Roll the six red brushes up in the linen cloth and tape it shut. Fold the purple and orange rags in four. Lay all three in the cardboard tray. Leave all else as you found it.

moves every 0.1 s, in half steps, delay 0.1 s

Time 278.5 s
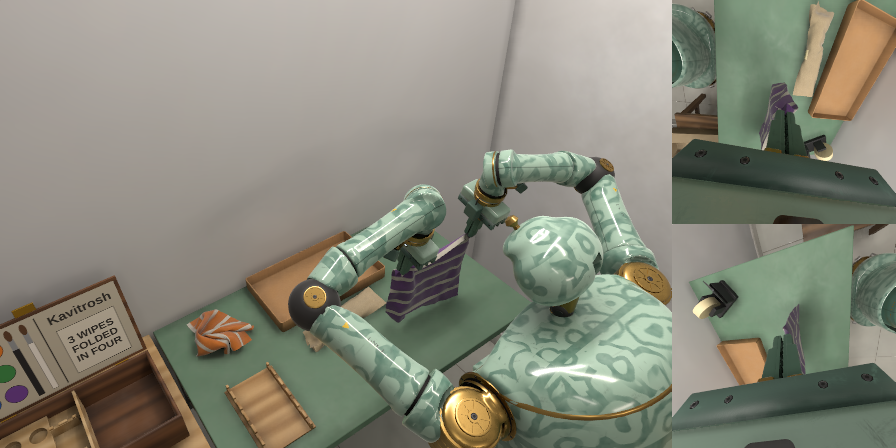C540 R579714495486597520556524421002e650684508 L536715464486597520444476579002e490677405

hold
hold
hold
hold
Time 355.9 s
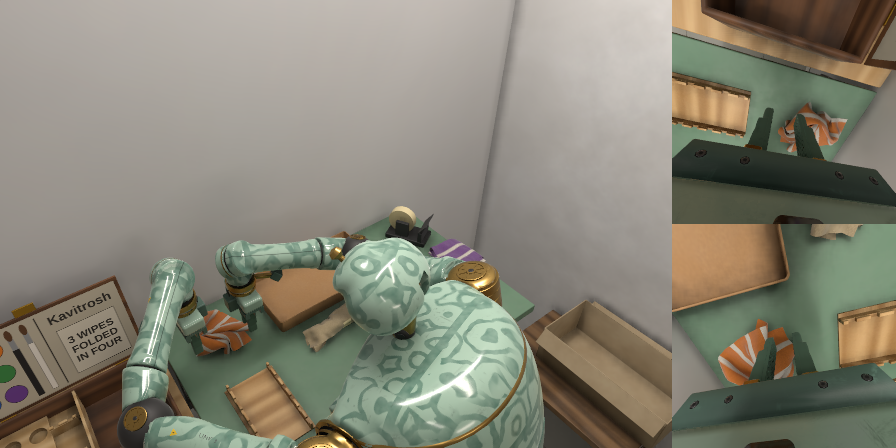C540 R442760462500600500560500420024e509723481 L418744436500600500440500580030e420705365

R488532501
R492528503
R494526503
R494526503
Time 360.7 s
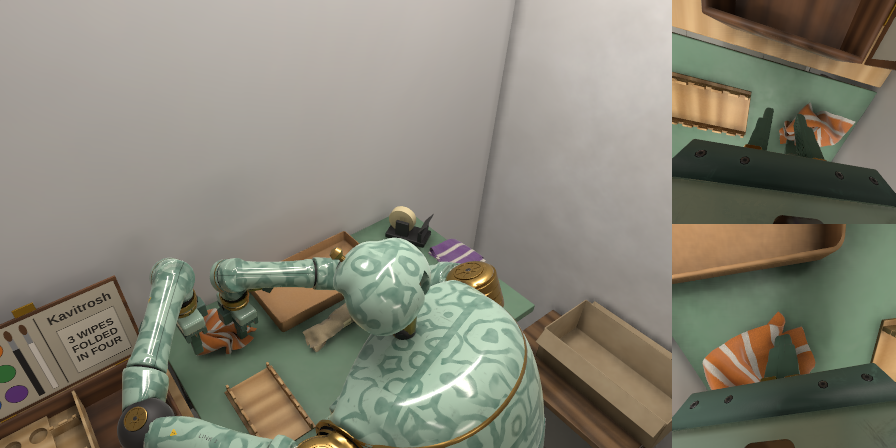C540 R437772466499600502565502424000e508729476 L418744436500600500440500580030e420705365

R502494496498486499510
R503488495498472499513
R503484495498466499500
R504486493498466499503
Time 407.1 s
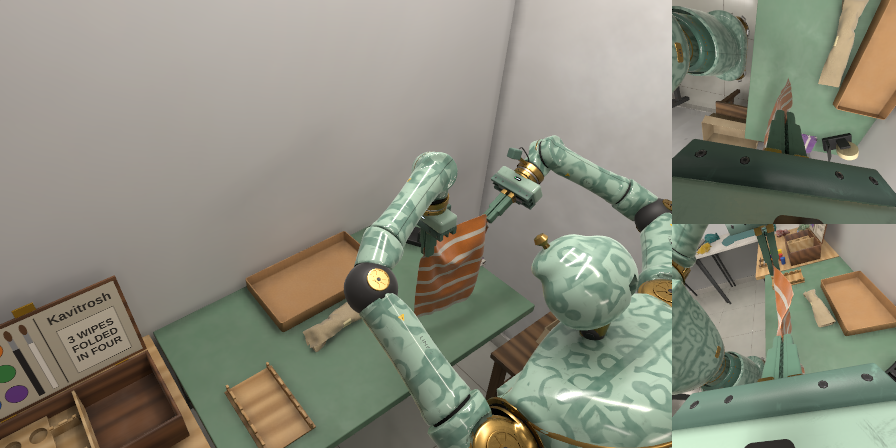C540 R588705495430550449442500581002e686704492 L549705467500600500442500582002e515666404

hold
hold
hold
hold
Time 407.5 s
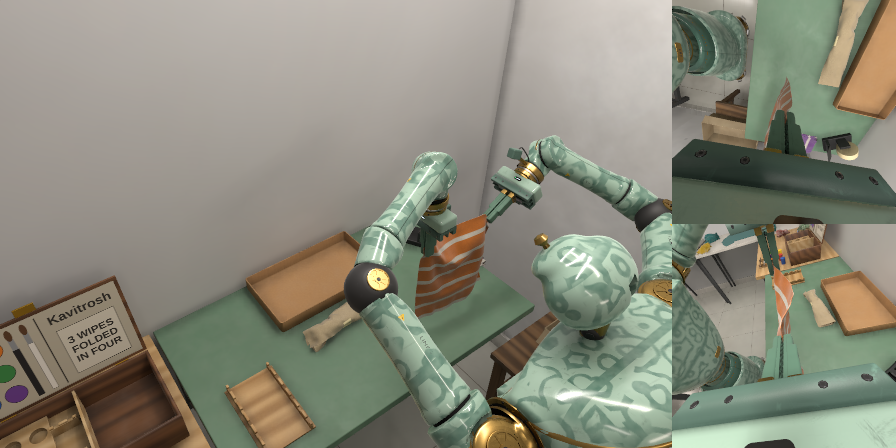C540 R588705495430550449442500581002e686704492 L549705467500600500442500582002e515666404

R501498498500502500500
hold
hold
hold
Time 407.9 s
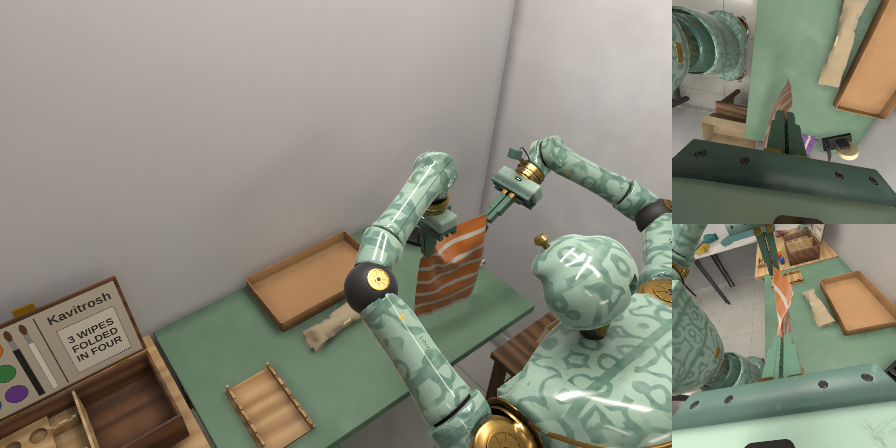C540 R588705495429550450442500582002e687704492 L549705467500600500442500582002e515666404

hold
hold
hold
hold
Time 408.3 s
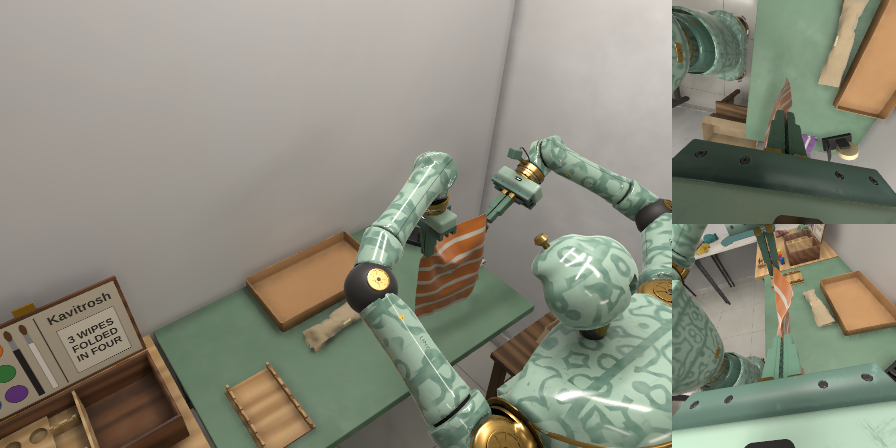C540 R588705495429550450442500582002e687704492 L549705467500600500442500582002e515666404

hold
R507500508502500501500 L507500508502500501500
R516502517505500503500e503514499 L516502517504500502500
R520502522504500505500e503518499 L520502522504500502500
R519502524503500504500e504516497 L520502522504500502500
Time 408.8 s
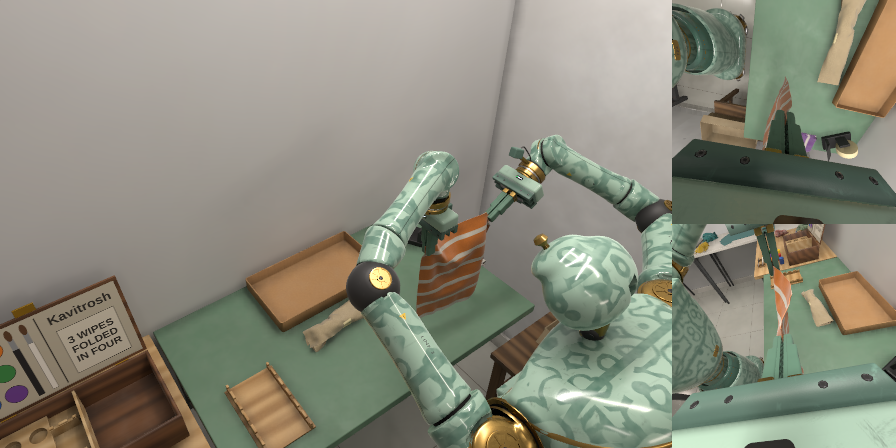C540 R590706497429550451442497582002e688706491 L551706469499600502442498582002e518667407

R520500522505500503500e504514497 L518502521505500503500
R518500521505500503500e501514498 L518502521505498503500
R518502521505500503500e501514498 L518504521505500503500
R518502521505500503500e501514498 L518502521504500505500
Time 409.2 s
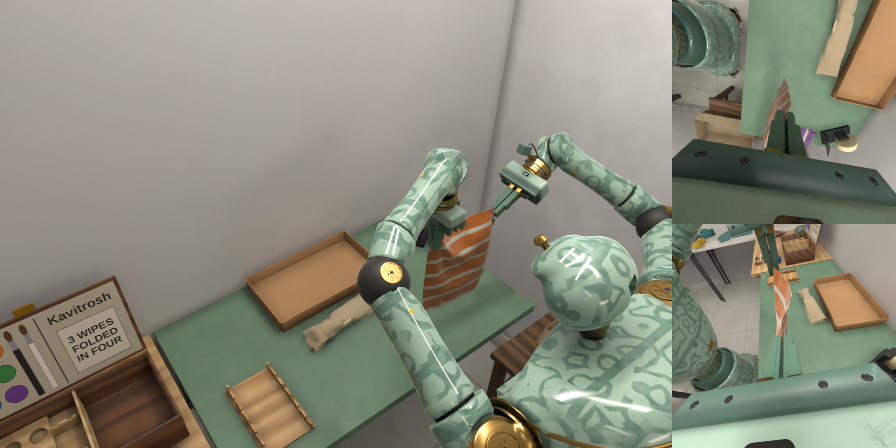C540 R594706503427550452442493581002e688709491 L555706474497600505442495581002e522667410

R520502522505500503500e501514498 L518502521
R520500522505500503500e498514499 L518502521504500502500
R518500521504500505500e498514499 L517502520505500503500
R518502521504500505500e498514499 L517502520505500503500
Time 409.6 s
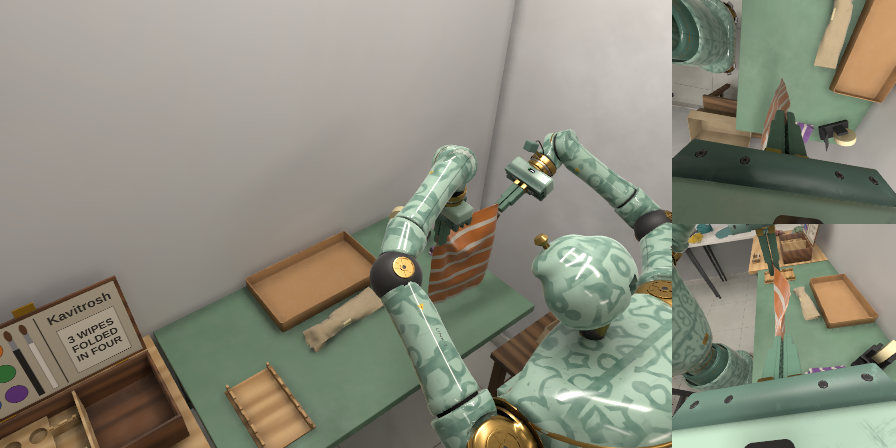C540 R598706508426550455442489581002e688712491 L559707479495600507443492581002e528668414

R518502521505500503500e495512502 L518502521505500503500
R518502521505500503500e495512502 L518502521505500503500
R517500523505500503500e493514501 L518502521505500503500
R518500521e493512501 L518502518
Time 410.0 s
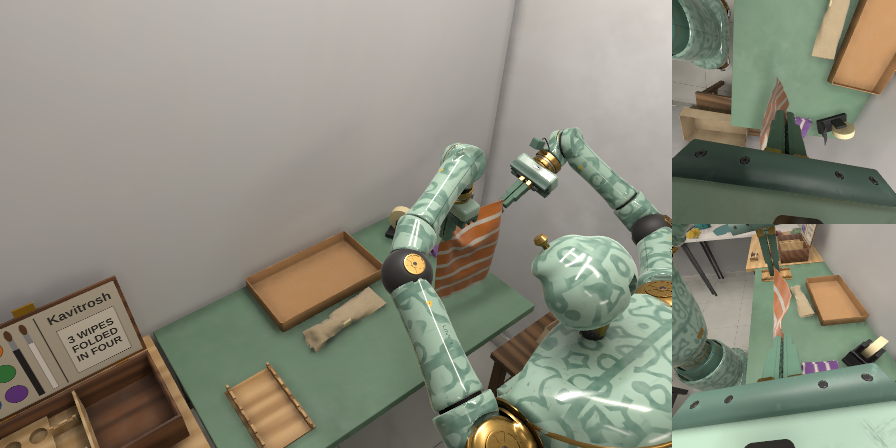C540 R602707513425549456443484580002e687715491 L563708484493599510443488581002e533669417

R512500511502500501500 L511500510
L503500504502500501500
hold
hold
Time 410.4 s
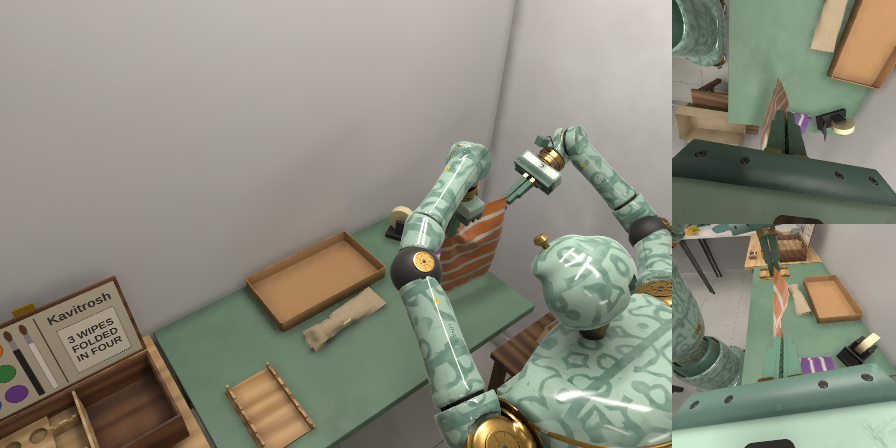C540 R604707515425549457443483580002e686716491 L565708486492599511443486581002e535670417

L501498498
hold
hold
hold
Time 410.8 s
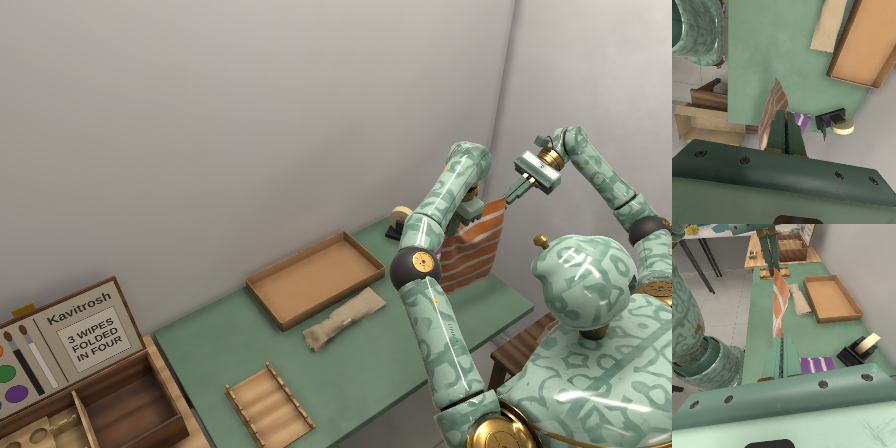C540 R604707515425549457443483580002e686716491 L565708486492599511443486581002e535670417

hold
hold
hold
hold
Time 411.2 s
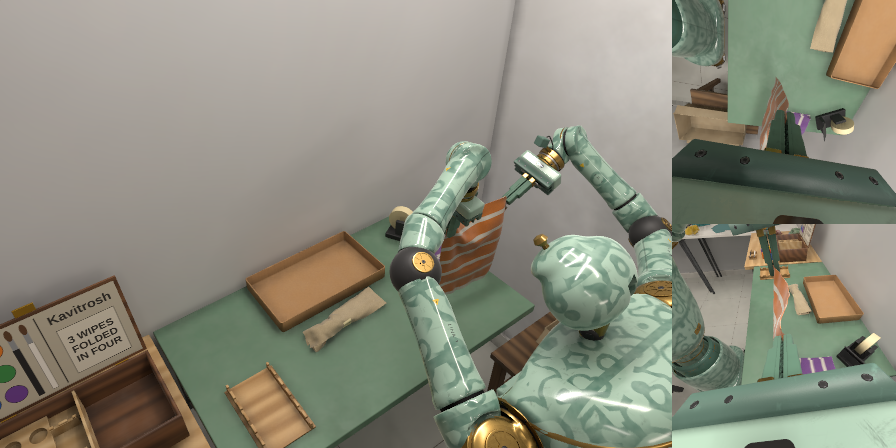C540 R604707515425549457443483580002e686716491 L565708486492599511443486581002e535670417

hold
hold
hold
hold
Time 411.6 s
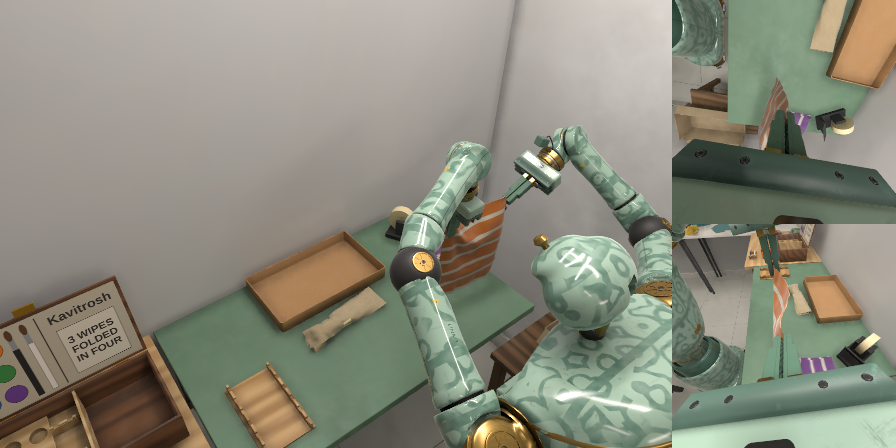C540 R604707515425549457443483580002e686716491 L565708486492599511443486581002e535670417

hold
hold
hold
hold
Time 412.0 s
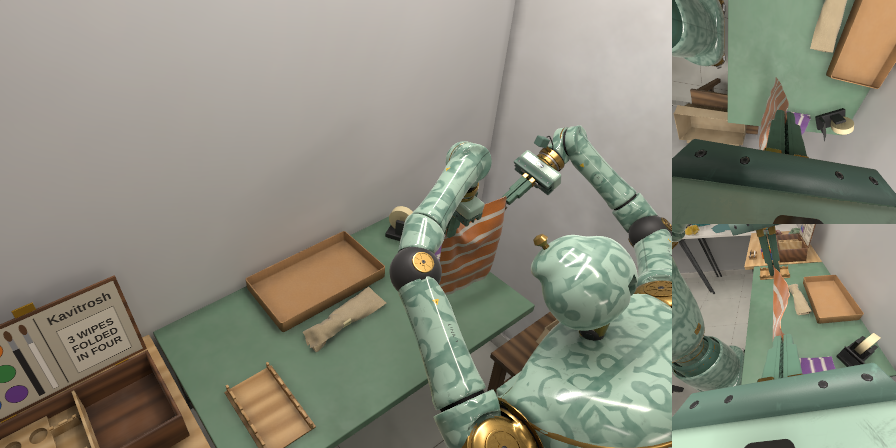C540 R604707515425549457443483580002e686716491 L565708486492599511443486581002e535670417

hold
R502508496502502501500 L502508496504500502500
R503516495504502502500 L505516494505500503500
R504518493503500504500 L506520492505500503500
R505518494 L504520493504500505500
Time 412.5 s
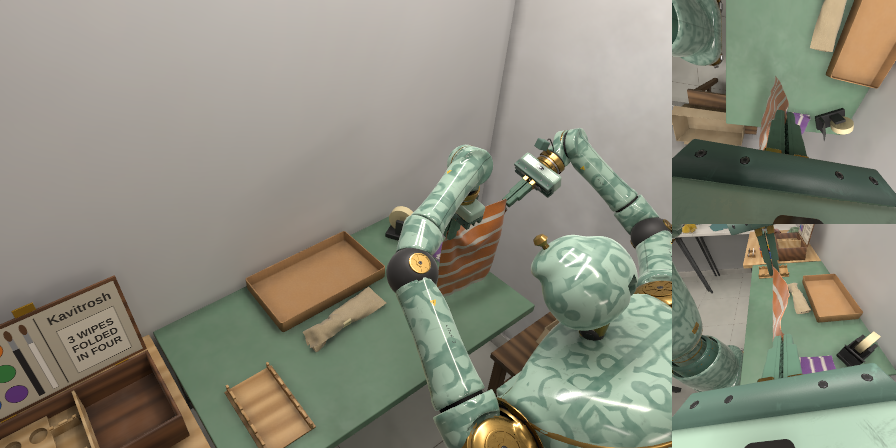C540 R605710514424549458443481580002e689717490 L566711486491599514443483581002e533671417

R506518492504500502500 L505518491504498505500
R506518489 L508518489505498503500
R507518486504500502500 L509518487505500503500
R509518487 L507518486
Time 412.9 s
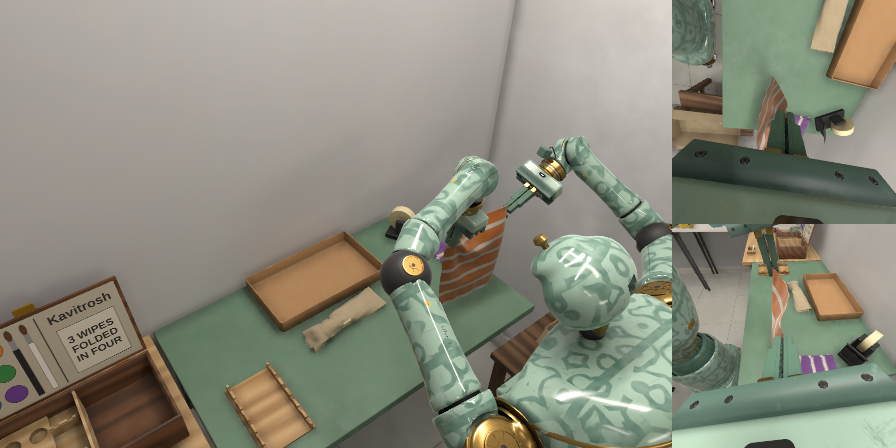C540 R606714513423549459444479580002e693719487 L567715484488598518443479580002e530672416

R510518485503500504500 L510516485502500501500
R510518485 L510516485503500504500
R511518483504500502500 L510518485
R511518483 L510518485502500501500
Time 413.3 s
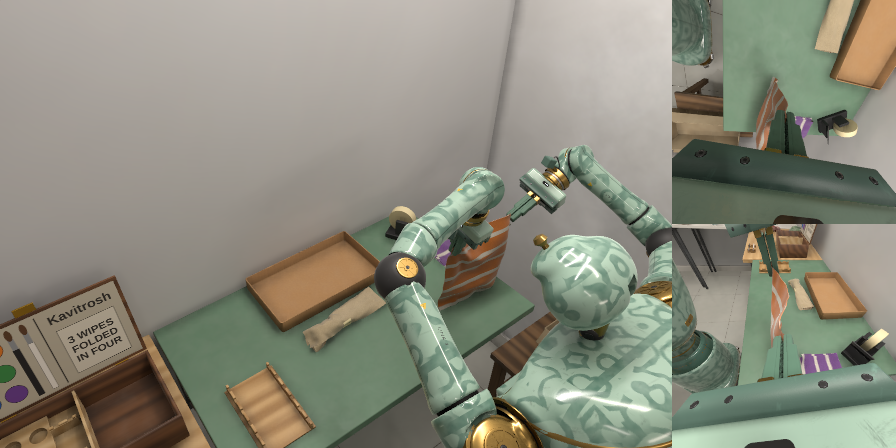C540 R608718510422548460444476579002e698721484 L569719481486597520444476579002e528672416

R510518485502500501500 L511518483502500501500
R512518486 L511518483502500501500
R514520482 L511518483502500501500
R512520481e524502481 L512520481
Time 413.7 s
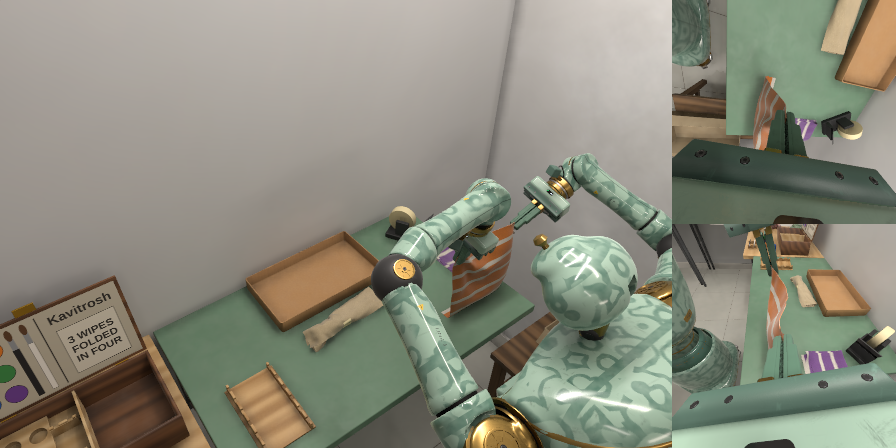C540 R610723506422548460444475579002e703720480 L571723478485597521444475579002e526673415

R510518481e521502482 L515520481
R512518481 L513518480
R515520481 L513518480
R513520480 L512520481
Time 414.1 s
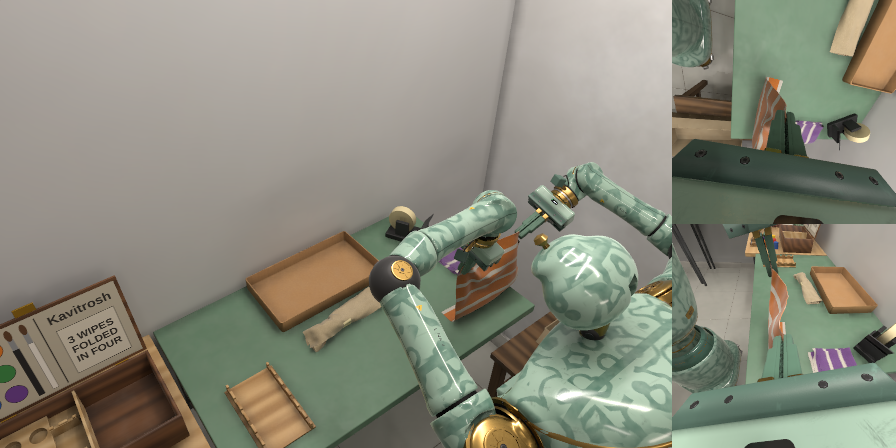C540 R613727502422548460444475579002e708719476 L574728474485597521444474579002e526674415

R512520481 L512520481
R512520481 L514520482
R514520482 L515520481
R512520481e520482483 L513520480
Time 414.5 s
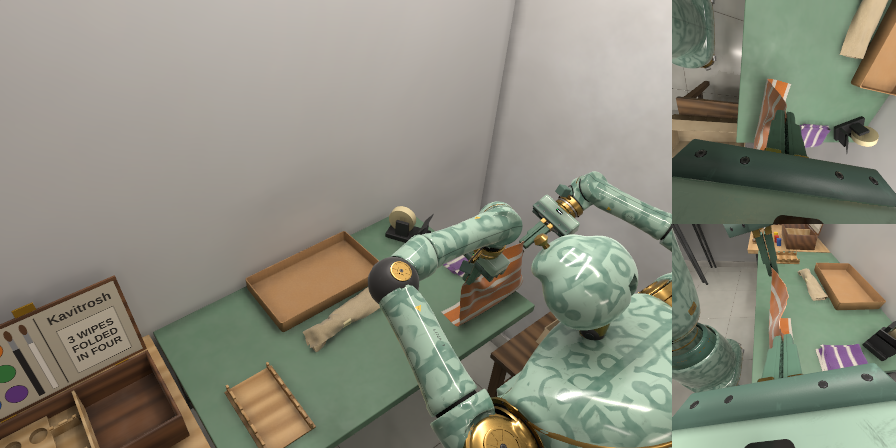C540 R616732498422548460444475579002e713715472 L577733470486597521444474579002e526675416

R512520481e519496481 L512518481
R513520480e515510481 L512520481
R515520481e511530479 L513520480
R514518482e508534480 L512518481
